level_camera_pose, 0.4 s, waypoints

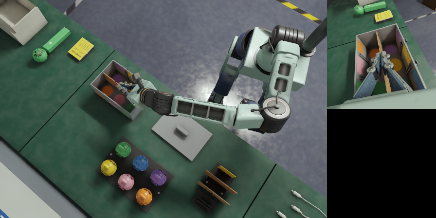R -174 993 427, -62 63 48, 61 0 79, 2. Base. Camera 1083, 0 95 31, 100 0 0
R457748357438563548561500579002 B500500500

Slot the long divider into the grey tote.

R456751357438563547561500579000
